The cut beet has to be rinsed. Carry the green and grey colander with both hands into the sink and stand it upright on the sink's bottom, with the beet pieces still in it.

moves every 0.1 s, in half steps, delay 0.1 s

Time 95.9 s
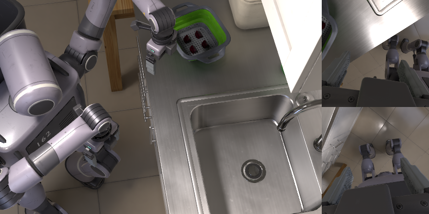C563 R457845392500600500442500418094e401803348 L499842468499600500442499419094e461806527

hold
L500500500500498500500
L500500503500492500500
L502498504500484497500
L503496508500474494500e497506509
L503496511498462493500e499512513
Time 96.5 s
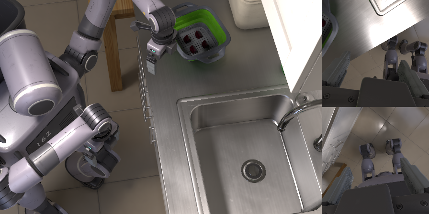C563 R457845392500600500442500418094e401803348 L499842469500600500447500415094e461806527

L503496514497454492500e495512514
L503496514496446490500e492510514
L505494515494440492500e492512517
L506494517493434490500e492514517
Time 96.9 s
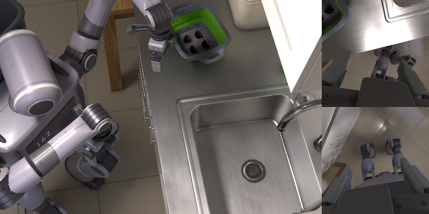C563 R457845392500600500442500418094e401803348 L499841471506600499477500403094e460809530

L506496517491432489500e492516517
L505494515490434490500e492514517
L505494515488438492500e493514516
L503496514488442492500e495514514
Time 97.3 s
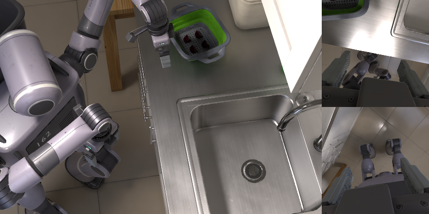C563 R457845392500600500442500418094e401803348 L501839475514599498526494404094e458812534

L503496511488446492500e495514514
L504496510490454493500e496510510
L503496508491464495500e497510509
L503498506493474496500e497508506
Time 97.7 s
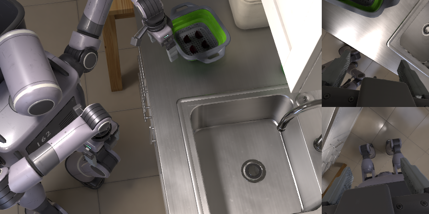C563 R457845392500600500442500418094e401803348 L501839478521598497561484422094e457814537

L500498503497486497500
hold
L500500500500500500500
L500500500
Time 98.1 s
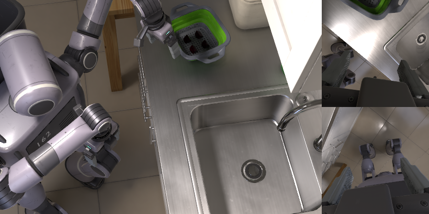C563 R457845392500600500442500418094e401803348 L502838478524597497570481431094e456815537

hold
hold
R504506501501500499500
R513516507504498496500
R523532514507496493500e519526483
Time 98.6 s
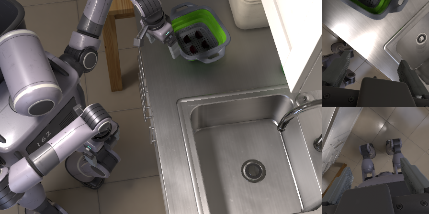C563 R458845392500600501442501418094e401803348 L502838478524597496569481431094e456815538

R533546523512494487500e532544472
R543558533518494484500e536556468
R546560544525492480500e536566468
R545556554531492477500e536578465
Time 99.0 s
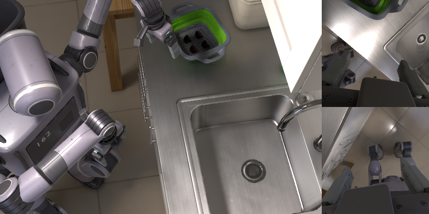C563 R464854397509599509446513417094e407811344 L502838478524597497569481431094e457815538

R542548560533492474500e535584467
R538536564536494474500e530588471
R531522563538496475500e524582478
R525510555535496478500e515576481
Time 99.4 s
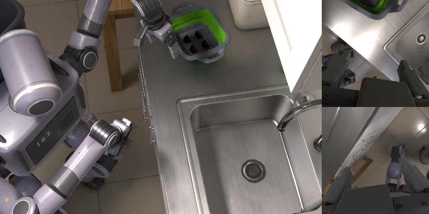C563 R473865410525591533456541420094e414829337 L502838478524597497569481431094e457815538

R518500542532498481500e511566486
R513496532525498485500e507550490
R506496520517500491500e504530496
R502498510507500496500e503514500
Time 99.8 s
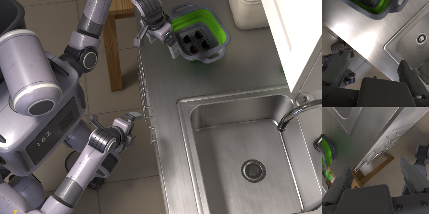C563 R478866419536576554465564432094e417843334 L502838478524597497569481431094e457815538

R501500501
hold
hold
R504502510506500497466 L502508513497490497471e488506510
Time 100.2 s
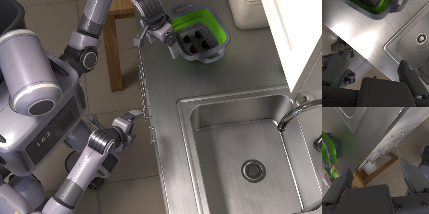C563 R478865421537574556466567434094e417845333 L502838478524597496569481431094e457815538

R510504521513502493500 L502516527494480497500e472510518
R512506528517502491500 L502520538493474496500e461514524
R515506531520502488500 L502522541490468496500e457516525
R518506531521502487500 L502522541489466495500e462522525
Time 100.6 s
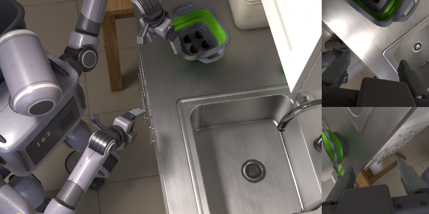C563 R480866425542566562469575441068e418848334 L502841484527596496579476443080e452817541

R516506532521502487500 L504524540490468496500e471528525
R515504531521504490500 L505524538490468496500e474528522
R516504529521504490500 L505524535490468496500
R516506529521502487500 L505524535489468495500
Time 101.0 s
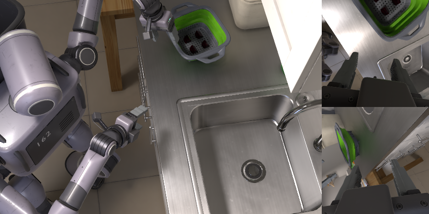C563 R484867432549552570475585454060e419855334 L503847493531595495589469466065e445823546

R515506528521502487500 L506524534489468495500
R515504525521502487500 L506524531489468495500
R515504525521502490500 L505524530487468496500
R515506525521502490500 L505524527487470496500e476522510
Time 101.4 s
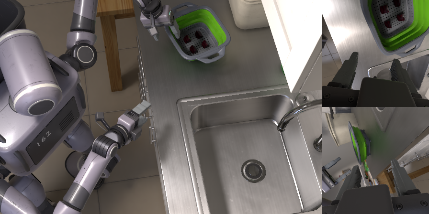C563 R487868438554535577483593469060e420864336 L504852500536593494593464492065e438828549

R515506525520502488500 L506522525487468496500e478522509
R515506522521502487500 L506522522487468496500
R515504522522502488500 L506524522487470496500
R515504522522502488500 L508524521486470495500
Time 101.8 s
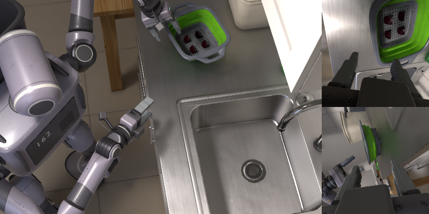C563 R490870443557518580491598484060e420874340 L506857505540592494591462517065e432832551

R512504522520502488500 L509522520484470496500
R510504515517502491500 L506520514487474496500
R507502513513500493500 L504516510491480497500e493514504
R504502507507500496500 L503508506496490499500e504514504
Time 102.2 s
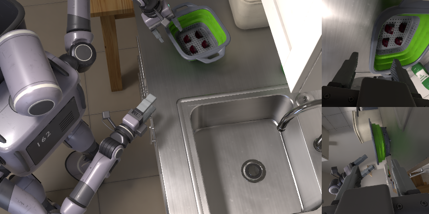C563 R493870447559503581499600498060e419885346 L507862509544590494584462539065e427833552

hold
L500500500500500500500
hold
L500500500501500501500
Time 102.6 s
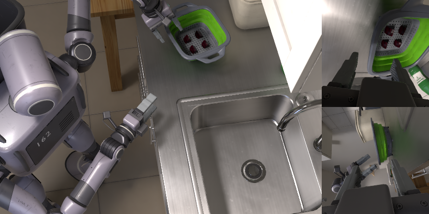C563 R493870448559500581500600500060e419887347 L508862509544589493583462542065e427835552

L501502499506498508500
L504504496513494515500
L507506493517492519500
L507506493520492522500
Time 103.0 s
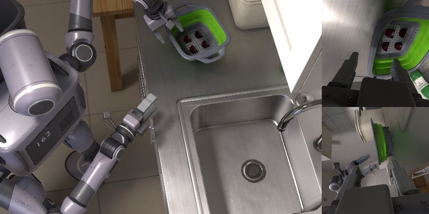C563 R493870448559500581500600500060e419887347 L508863509537593500584466542065e431832551

L507506493520490525500
L505506491522490526500
L505506491522490526500
L506508494522492524500e553458462
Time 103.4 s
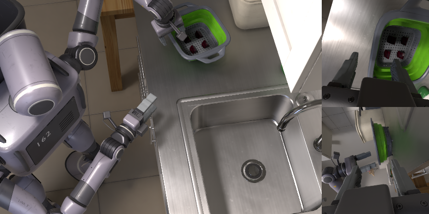C563 R493870448559500581500600500060e419887347 L510864507519597518587475543065e445824547

L507524501519492521500e536456462
L504538507515494517500e529474472
L503546511507496510500e518498493
L503544514
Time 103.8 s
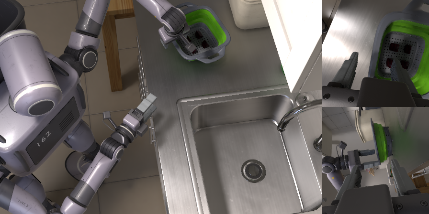C563 R493870448559500581500600500060e419887347 L511870507503595531587483545065e455817539

R500500500 L503534511
L500524506
L500512503
hold
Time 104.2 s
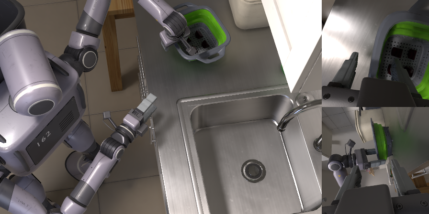C563 R493870448559500581500600500060e419887347 L511877509503595531587483546065e456818540

L500500500
L500500500500500500460
L500500500500500500460
L500500500500500500460
hold
L500500500500500500461
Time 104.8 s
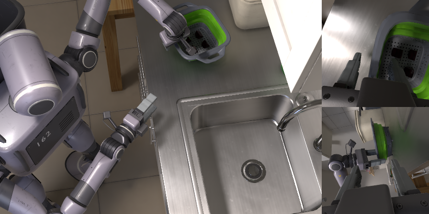C563 R493870448559500581500600500060e419887347 L511877509503595531587483546039e455819540

hold
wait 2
L499500499500502500500
R499494499 L490500496500510500500
R499488499 L480502492500518500500
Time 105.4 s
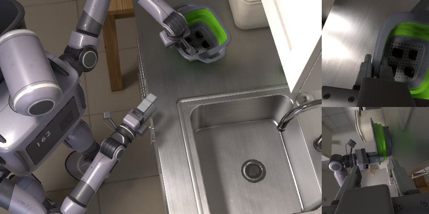C563 R493870448559500581500600500060e419887347 L511877509503595531588483545017e455819541

R499484499 L470502485500526500500
R500484500 L464502482500532500500
R499488501501498499500 L464502482500536500500
R499492501 L467502482500536500500
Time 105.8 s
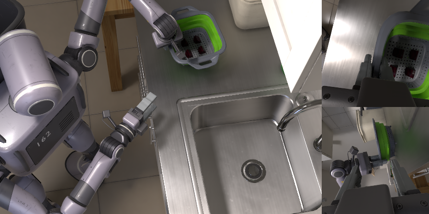C563 R493868448559500581500600500060e419886347 L505877507509595529594483528017e450819543

L469500484501536501500
L471500484501536501500
L473500485500534500500
L474502484500534500500
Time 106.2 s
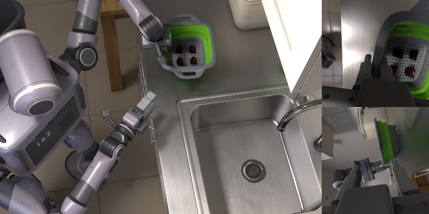C563 R493867448558500582500600500060e420884346 L498877503516595526598483501017e444821545

L476500482500534500500
L478500482500534500500
L483500483500530500500
L487500488500522500500
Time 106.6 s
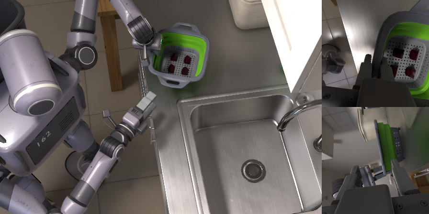C563 R493867448558500582500600500060e420884346 L493877500523595521595483476017e440824547

L494500494500512500500
hold
hold
R509508514
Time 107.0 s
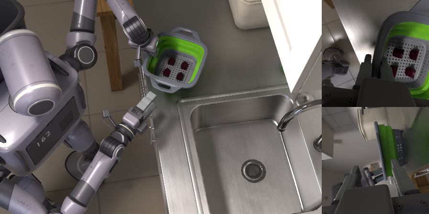C563 R493867448558500582500600500060e420884346 L491877498525595519592483465017e438825548

R520516528500498500500
R528516540 L500502500
R532510545
R528506543
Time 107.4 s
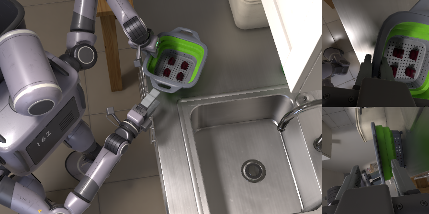C563 R496869453557500582501600500060e423883351 L491877498524595519592483466017e438825548

R522502532
R516500521
R510500515
hold
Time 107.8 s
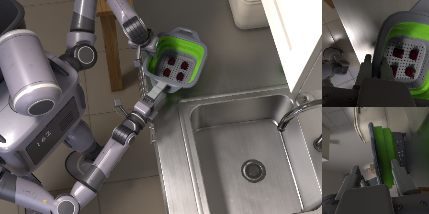C563 R501870460557500582501600500060e427880358 L491877498525595519592483466017e438825548

hold
hold
R500500500501500501460
R500500500501500501460
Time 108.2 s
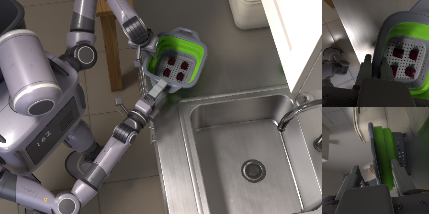C563 R502870461557500582501600500060e427879359 L491877498525595519592483466017e438825548

R500500500500500500460
hold
R500500500499500501460
R500500500499500501480
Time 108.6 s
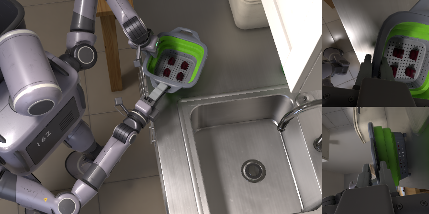C563 R502870461557500582500600500020e427880359 L491877498525595519592483466017e438825548

hold
hold
hold
hold
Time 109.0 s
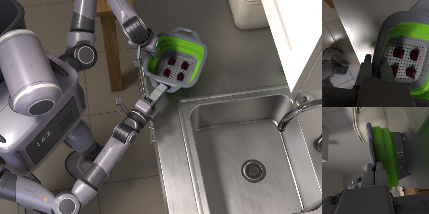C563 R502870461557501582500600499006e427879359 L491877498525595519592483466017e438825548

L500502500
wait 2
R501480499 L501482499
R505462491501502501500 L510462493499502499500
R520462467503508500500 L533460471499510499500
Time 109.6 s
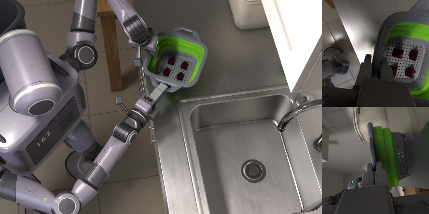C563 R502867461557501582500600499006e427878359 L492874498524595519592483466017e439825548

R535474443503516500500 L557474449500516500500
R545490427503518500500 L571490435501518499500e598488467
R546496425501520499500 L573498432500520497500e588482457
R545500427501520499500 L573500432499520499500e574476452
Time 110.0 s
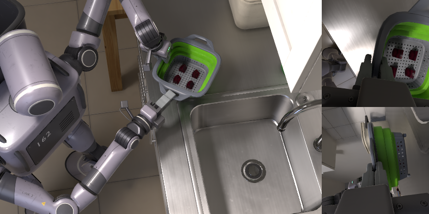C563 R510863449566501575500600499006e426879356 L503870487526595516588484455017e454823543

R546502428501520499500 L573500435499520499500e562470446
R548502430501520499500 L575500433500520497500e554464441
R547500431501520499500 L575498433500520497500e548464435
R547502431500520500500 L575500433499520499500e545468432
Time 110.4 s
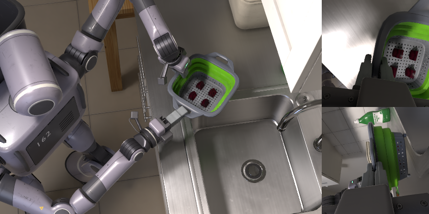C563 R520863434576500565500600499006e425881353 L519870472528595512580484443017e469816531

R547502431500520500500 L575500433499520499500
R547502434501520499500 L573498435500520497500
R547502434501520499500 L575498433500520497500
R547502434500520500500 L575500433498520496500
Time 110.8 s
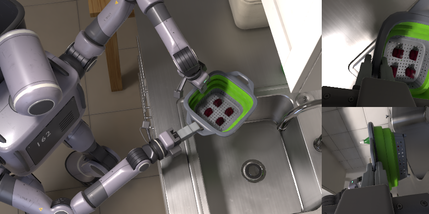C563 R530863420585500553500600500006e424882353 L535871457529595508571484432017e479810516

R548502435500520500500 L575498433498520496500e542510433
R547500437501520499500 L575498436500518497500e547526434
R547502440500518500500 L572498436500518497500e548536435
R540500447500516500500 L562498446500516497500e537530441
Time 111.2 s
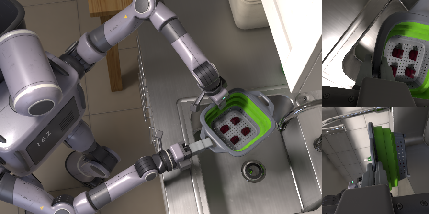C563 R540864406592500540500600500006e425881355 L550871443530595503561484423017e488812500

R532500458500514500500 L550498456500514497500
R522500471501510499500 L536496471500510497500
R515500478501506499500 L524496481
L514496491
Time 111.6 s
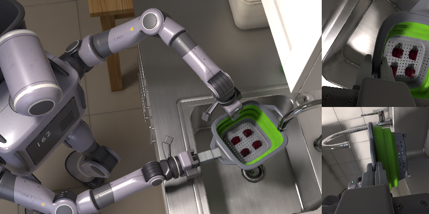C563 R546864399595500533500600500006e427878358 L560871434530595501554484418017e494817488

R501498496 L506496500500502497500
hold
hold
hold
Re500494494
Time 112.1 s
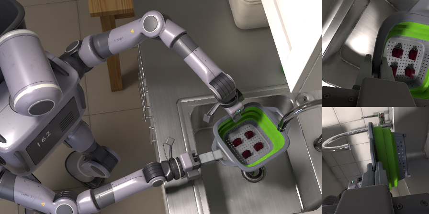C563 R547864398595500532500600500006e427877358 L560871433530595500554483417017e495818486

R501498499
Re501488493 L501498501499500499500
R500508500496502504500 L500514503496500504500
R500522500493502510500 L499534501493500510500
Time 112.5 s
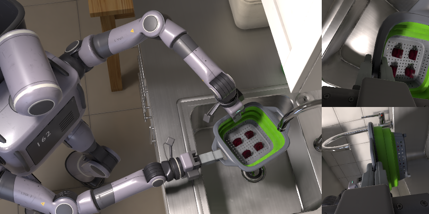C563 R547864398595500532500600500006e428875357 L561871433530595500554483417017e495818486

R501536501488500516500 L497556500489500514500
R500542500486500520500e506470494 L496568499486500520500
R500546500485500522500e507468498 L493574499485500522500
R501548501485500522500e507472507 L491576497485500522500
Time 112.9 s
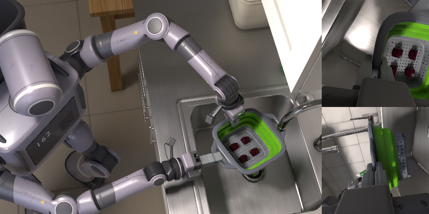C563 R547871398594514531488599492006e428871356 L560882433519598492555483419017e498824488

R500548500484500523500 L490576496485500522500
R500546500485502522500 L490574496485500522500
R499540501488502519500 L491562497488500519500
R500530500490500513518 L494546497492500514500e507522490
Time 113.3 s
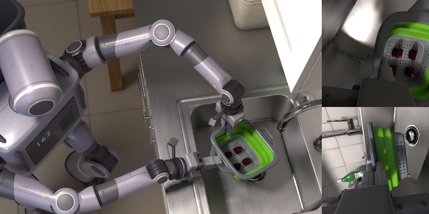C563 R547881398590533528471594481006e430865358 L557899431502598481558483421017e502834489

R500514500494500506500 L496522499496500507500e501502490
L499506501499500501500
hold
hold
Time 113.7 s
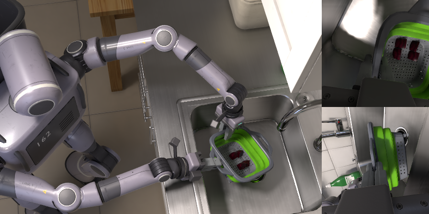C563 R547886399588540526465591477010e431865361 L556905431495597477559484421017e503836487

hold
R497500500 L501496499
R477490495 L511500503500508497500e497496492
R453476486 L521508509503516491500e501496482
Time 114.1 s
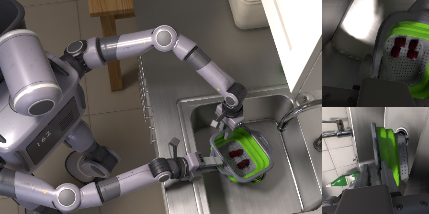C563 R547885398588540526466591477024e431865361 L556905431495597478559485421017e503836487

R440462479 L526518514507518484500e500496486
R440454482 L526526514511514477500
R450454488 L521534509512510473500
R463460490 L519536507512508470500
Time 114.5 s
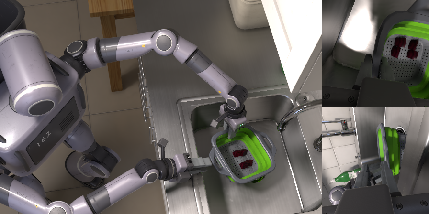C563 R536879395588540526465591477024e425863345 L561909434503599483548484414017e503836483

R480476495 L516538507512506470500
R493492499 L511534505511502471500
L506528503508502477500
L504518501505500486500e501498493
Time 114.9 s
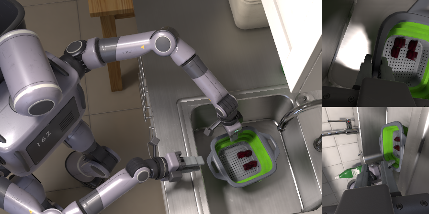C563 R531873393588540527465591477024e423861340 L565918435524597492541483411017e502833482

L503510500504500493500e503504497
hold
L499506501
hold
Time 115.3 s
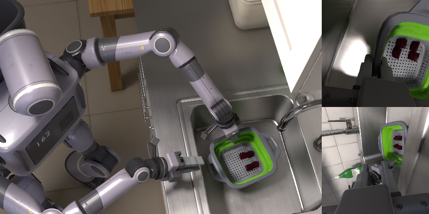C563 R531873393588540527465591477024e423861340 L565920435531595495540482410017e502833481

L499506501501500501528
hold
hold
hold
hold
